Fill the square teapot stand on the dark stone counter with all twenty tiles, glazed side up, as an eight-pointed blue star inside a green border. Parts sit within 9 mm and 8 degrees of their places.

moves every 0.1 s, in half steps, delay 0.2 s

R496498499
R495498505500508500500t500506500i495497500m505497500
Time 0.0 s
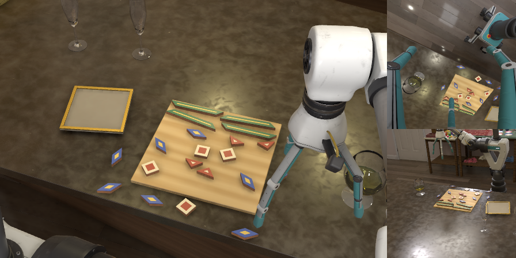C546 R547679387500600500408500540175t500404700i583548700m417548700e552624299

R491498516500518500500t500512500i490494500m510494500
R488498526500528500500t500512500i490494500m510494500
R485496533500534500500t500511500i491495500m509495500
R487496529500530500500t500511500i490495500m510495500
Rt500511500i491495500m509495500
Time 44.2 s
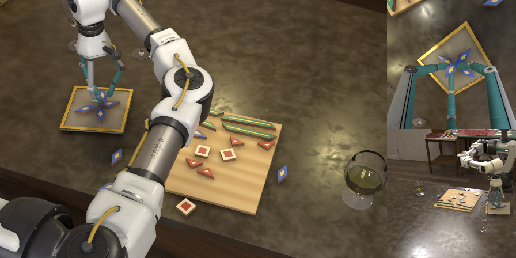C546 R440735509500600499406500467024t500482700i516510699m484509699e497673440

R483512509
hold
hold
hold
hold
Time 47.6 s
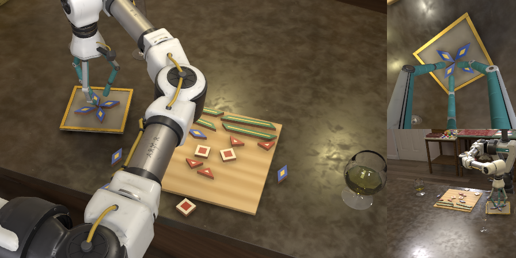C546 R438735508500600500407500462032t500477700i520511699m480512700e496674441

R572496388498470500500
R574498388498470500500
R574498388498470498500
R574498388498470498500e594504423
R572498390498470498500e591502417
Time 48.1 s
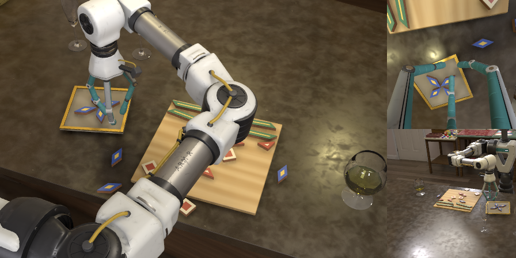C546 R454734485500600501418500442032t500477700i520511699m480512700e523676426

R571498392498470500500
R567500397498470500500
R559502409498470500500
R549506422498470498500
R534510441498474498500
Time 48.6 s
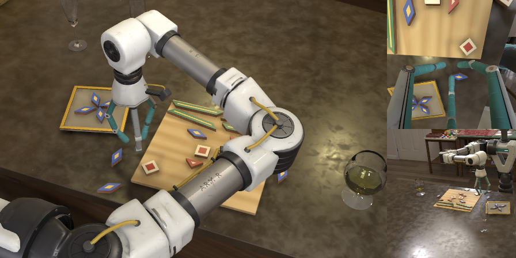C546 R468734465500600501431500428032t500477700i520511699m480512700e538676412

R523512459498482498500
R512512478
R504506489500496500500
R499502496500498500500
hold
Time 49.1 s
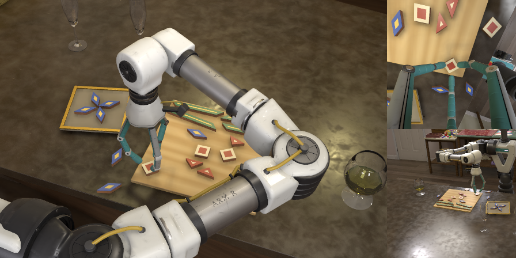C546 R476736453500600500444500417032t500477700i520511699m480512700e546678401

hold
R498508500t500498500i502501500m498501500
R496518503t500494500i506503500m495503500
R496524503i505503500m495503500
R498522500
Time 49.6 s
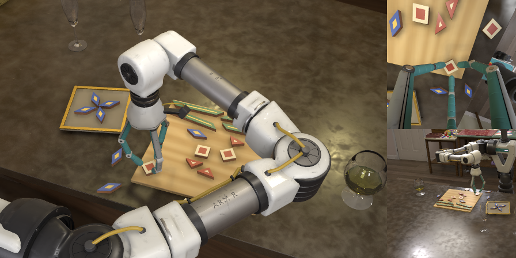C546 R476737453500600500444500417035t500476700i521512699m479512700e546679400

R498516498
R498510498
hold
hold
hold
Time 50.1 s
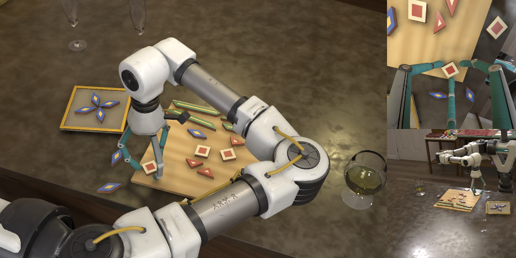C546 R476742453500600500444500417045t500471700i525514700m475515700e546681400

Rt500504500i497499500m503498500
Rt500506500i493496500m508495500
Rt500506500i491495500m509494500
Rt500502500i496497500m501499500
Rt500503499m503498499
Rt500507498i496498498m507495497
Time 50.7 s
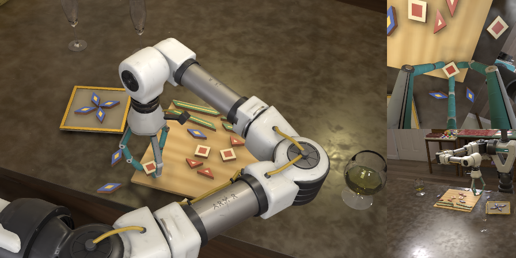C546 R476742453500600500444500417033t500476700i517510700m480512701e546681400

Rt500506498
Rm507494498
hold
R498490498
R496480501
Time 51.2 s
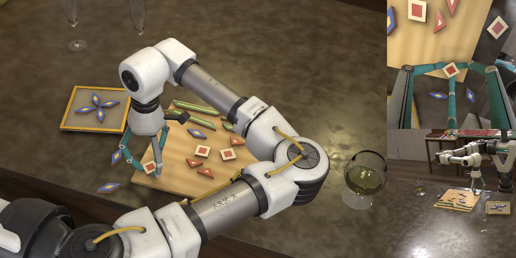C546 R476742453500600500444500417031t500477700i517510699m480513700e546681400

R489466506500502500500
R476458516500504500500
R452460537500512500500
R429466557500520498500
R407478575500526498500
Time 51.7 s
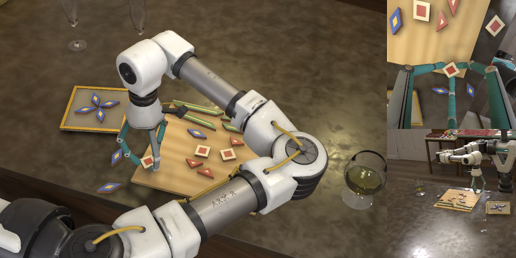C546 R474737455500600500443500418031t500477700i517510699m480513700e545679402

R397486585500528500500m506493498
R391494588500530500500
R392496590502530500500e403488586
R390498590502530500500e396486581
R391498588502528500500
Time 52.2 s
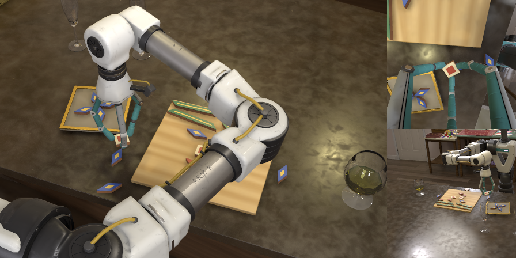C546 R456734471500600499429499430031t500477700i517510699m480512700e530676420

R393500586502528502500
R400504580502528502500
R415508570502530500500
R431512557502528500500
R450516539502522500500
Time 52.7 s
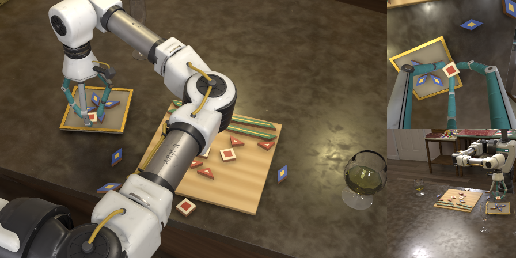C546 R435734489500600499416499445031t500477700i517510699m480512700e508673436

R470516524502514500500
R484512511
hold
R496500499502502502500
Rt500506499i498499500
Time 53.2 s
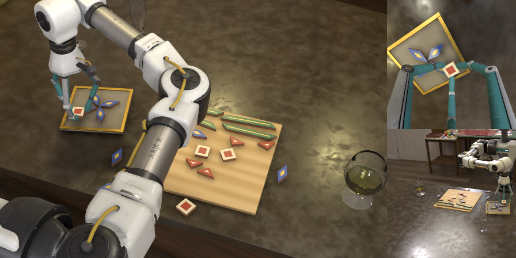C546 R426737496500600500410500456031t500477700i517510699m480512700e496674441

R500498498
hold
R498502498
R498506498
R500512498500502498500
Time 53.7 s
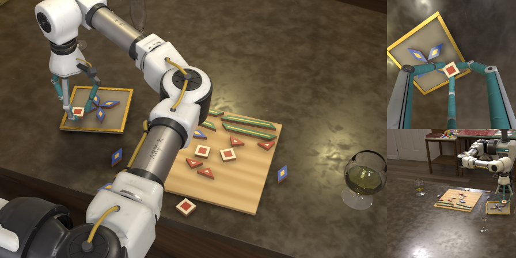C546 R426737496500600500410500457031t500477700i517510699m480512700e496675441

R500516498
R498516498
R498514498
hold
R498504500
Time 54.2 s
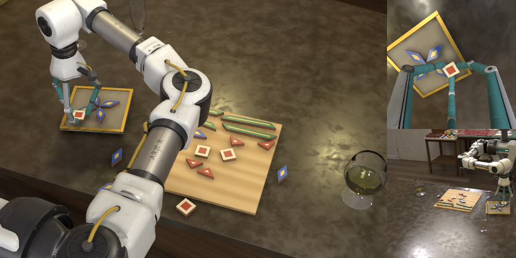C546 R427740496500600500409500458031t500477700i517510699m480512700e496676441

hold
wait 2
R496498501
hold
R496498503
R498498500
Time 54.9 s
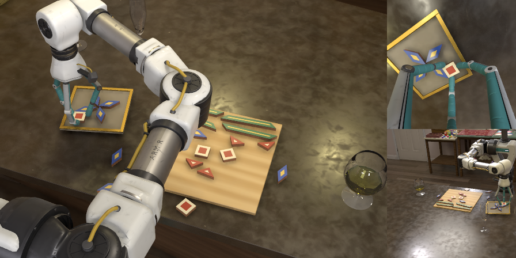C546 R427741496500600500409500458031t500477700i517510699m480512700e496676441

hold
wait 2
Rt500503500i499500500m503496499
Rt500501500i500500501m500500501
Rt500499500i501500500m499501500
Rt500498500i502501500m499501500
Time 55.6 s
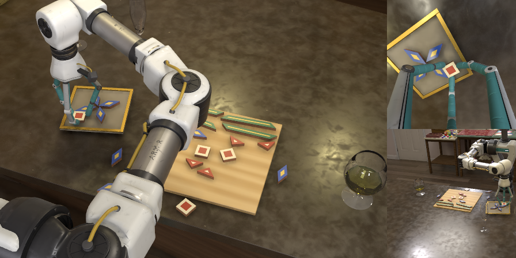C546 R427741496500600500409500458032t500476700i517510699m480512700e496676441

Rt500497499i502501499m498501499
Rt500497500i503502500m498501500
Ri505503500m497501500
Rt500499500m498500500
Ri503502500
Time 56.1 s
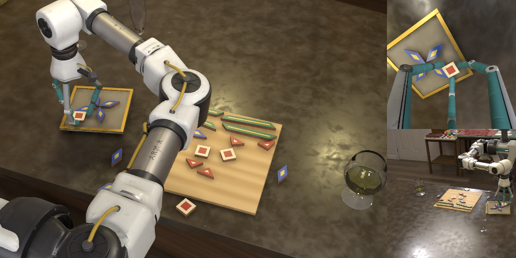C546 R427741496500600500409500458038t500473700i519511699m477514700e496676441

hold
R498492498
R498482498
R503470493
R512464486
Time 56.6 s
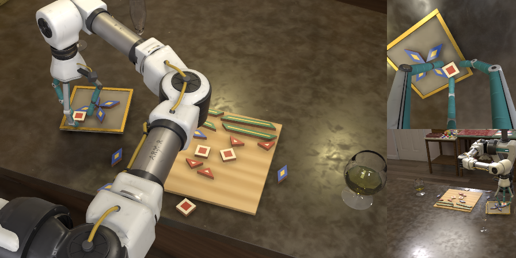C546 R427741496500600500409500458043t500472700i524514699m476515700e496676441

R531464468500502500500
R554470446
R574480424498504500500
R588488412498504500500
R593494405498506500500
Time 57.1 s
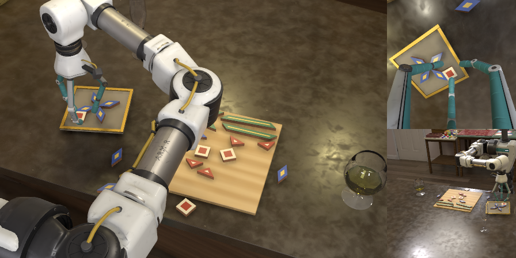C546 R434734489500600501409500459043t500472700i524514699m475515700e506673437

R595496404500506500500
R595498402
R597498402498504500500
R597498402498504498500
R597498404498506498500
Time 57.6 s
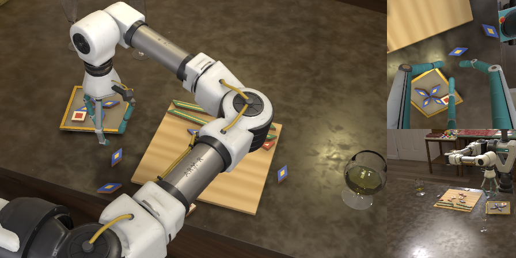C546 R454734470499600501408500462043t500472700i524514699m475515700e528675421

R597498404498506498500
R597498404
R597498402498504500500
R595498402498504500500
R593500405498506498500
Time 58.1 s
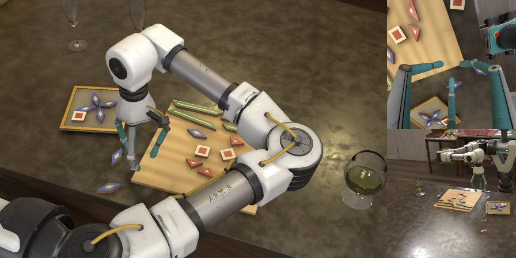C546 R473734452500600501406500465043t500472700i524514699m475515700e543677405

R590504409
R579510419498506498500e543504373
R565516432
R546520451500504500500
R527524469
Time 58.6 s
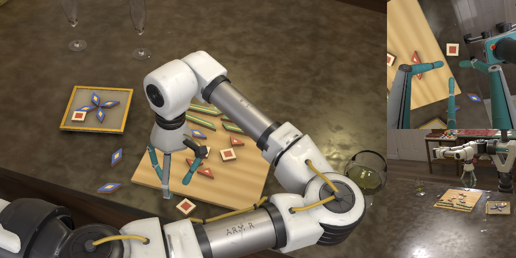C546 R491735433500600500405500469043t500472700i524514699m475515700e556678378

R514520485
R503512493
hold
hold
hold
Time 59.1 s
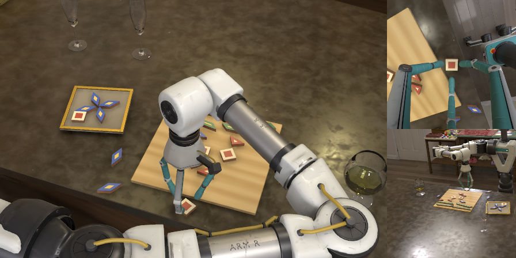C546 R497739428500600500405500470043t500472700i524514699m475515700e559680366

R498508498500502498500t500499500i501500500m499500499
R498518498
R498524498
R498522500
R498516500
R498510500
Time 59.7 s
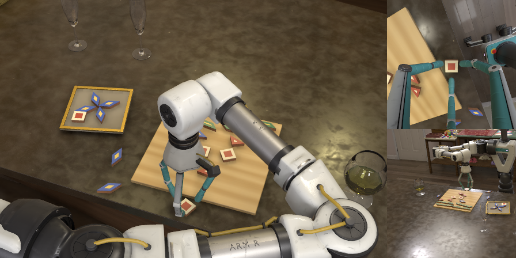C546 R497742428500600500404500470045t500471700i525514699m475515699e559681366

R498506498
hold
hold
hold
Rt500503500i498499500m502499500
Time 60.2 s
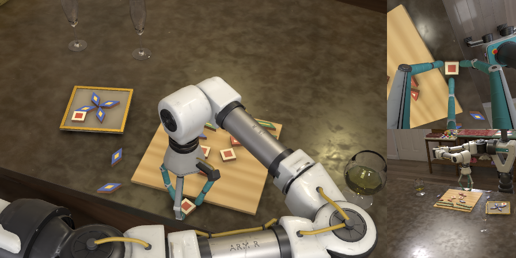C546 R497745428500600500404500470045t500471700i525514699m475515699e559682366

Rt500509500i493496500m507496500
Rt500502500i499499500m501499500
Rt500504499i494497499m505497499
Ri495496498
Rt500505499i494496499m505497499
R496496499t500505499i496495499
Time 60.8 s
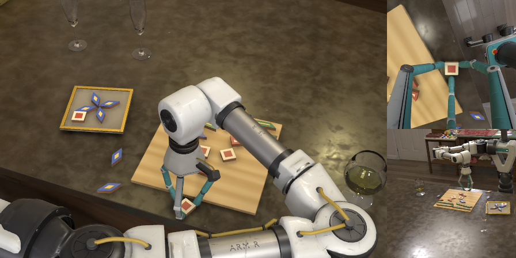C546 R497745428500600500404500470035t500476699i521513699m480512699e559682366

R496492499
R496486499
R498480500
R496474501
R491462508
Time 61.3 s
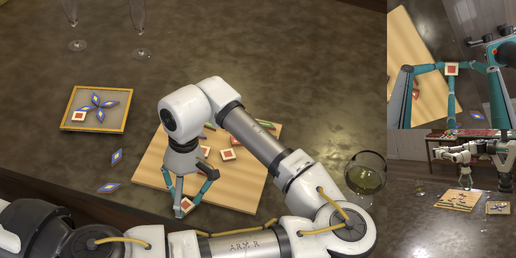C546 R497744428500600500404500470032t500477699i520513700m482510698e559682366

R481454520500496500500
R463454545500490500500t500504499i496494498m501500500
R443460569498484500500e474482598
R425474592500480500500
R415484604500478500500
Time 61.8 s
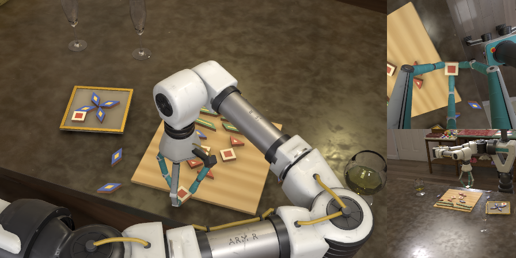C546 R494736432500600500405500468032t500477699i520513699m482510698e558679371

R409492609500478500500
R410494611500478500500
R410496611502476500500
R409498609502476500500
R409498609502476500500
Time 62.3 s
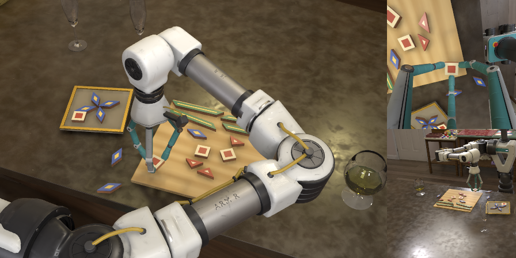C546 R477734454500600499411499454032t500477699i520512699m482510698e547677399

R409498609502478500500
R410498611502478500500
R410498611502478502500
R410498611502478502500
R410498611502478500500
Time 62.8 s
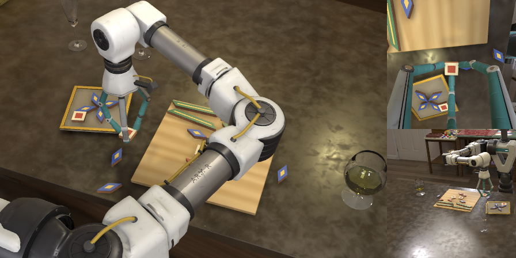C546 R459734477500600499420499440032t500477699i520512699m482510698e529676421

R409498609504478499500
R409498609504478499500
R413500606504478501500i497494499m500499500
R418502602502476500500
R428506588502476500500
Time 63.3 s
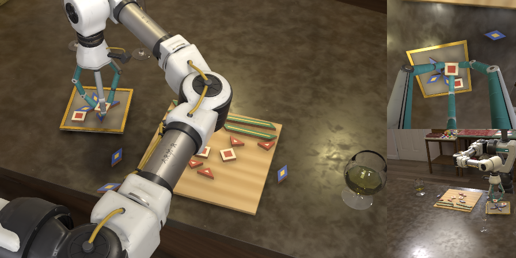C546 R441734500500600499431499428032t500477699i520512699m482510698e505674437

R441510569502478500500
R458514548504484501500
R475516529504490501500
R488512514
R495506505502498500500
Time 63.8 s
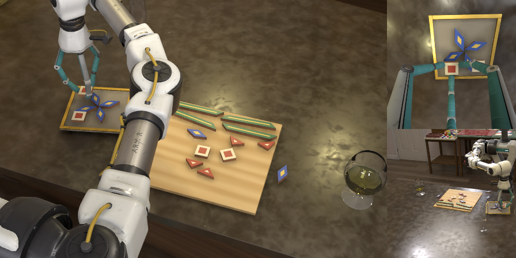C546 R428736516500600499442499418033t500477699i521512700m482510698e482673444

hold
hold
hold
R497502496
R497508496500502500500
R497514496
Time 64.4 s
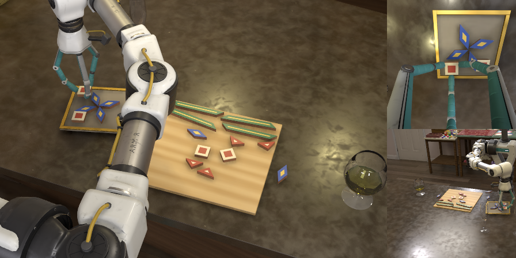C546 R427737517500600500444500417033t500477699i521512700m482510698e480674445

R500518498
R500516498
R500512498
R500506498
R500504498i495495498m501500499
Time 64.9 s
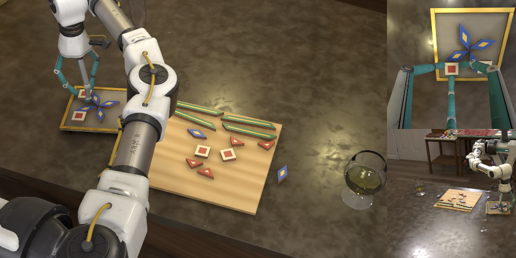C546 R427741517500600500443500418033t500477699i521512700m482510698e480676445

R500500498
hold
hold
Rt500503500i497496499
Rt500501500i499499500
Rt500499500i501500500m499500500
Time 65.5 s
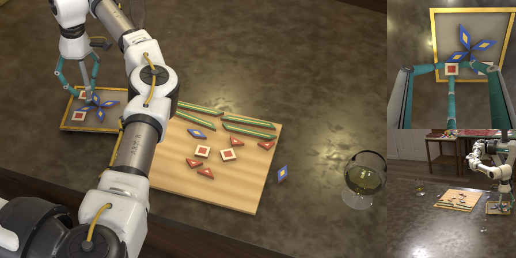C546 R427742517500600500443500418032t500477699i521512699m483510698e481676445

Ri501501500m499501500
Rt500498500i502501500m498501500
Rt500498500m498501500
Rm498501500
Rm497502501
R498496498m497502501
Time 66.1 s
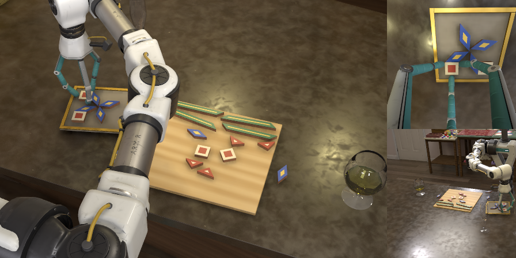C546 R427742517500600500443500418039t500473700i523514700m480511698e481676445

R498486498m497502501
R501474496
R512464490
R529460479500498500500
R557468464500494500500
R582476447500490500500
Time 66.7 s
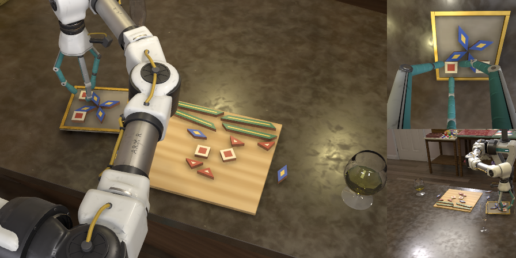C546 R429738516500600500443500418041t500473700i523514700m477513699e481674445

R604486433500488500500
R615490425498486500500
R620496422498486500500
R620498422498486498500
R620498422498486498500
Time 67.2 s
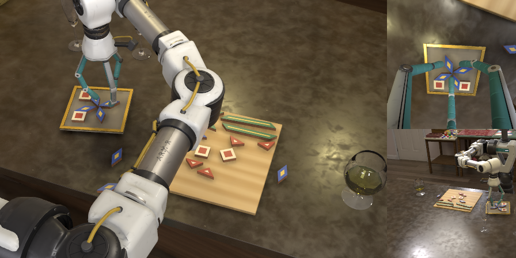C546 R447734505500600501449500414041t500473700i524514700m477513699e502673438

R620498422498484498500
R620498422498484500500
R621498424500486500500
R621498424500486500500
R619498425500486498500
